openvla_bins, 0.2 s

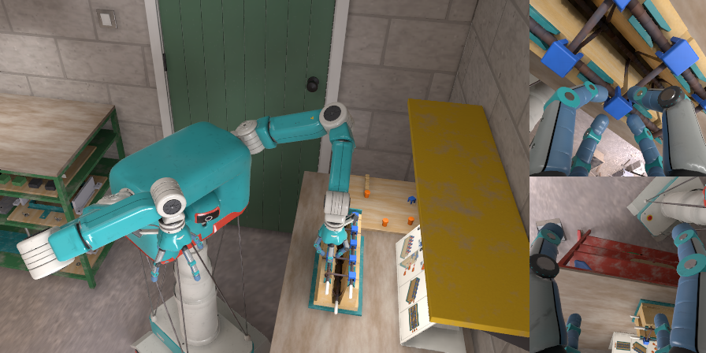R -218 212 1204, -1 78 63, 68 -45 57, 126, tips 0 -73 123, 72 0 123, 0 72 123, -72 0 123. L 208 244 1521, 0 78 62, 98 11 -13, 32, tips 0 22 123, 22 0 123, 0 -23 123, -23 0 123. Base. Camera 1287, 1 -78 -62

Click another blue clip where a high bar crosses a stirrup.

128 128 128 128 128 128 255 128 128 128 128 128 128 128 128 128 128 128 128 128 128 128 128 128 128 61 128 126 128 126 128 128 128 130 128 130 128 128 128 128 128
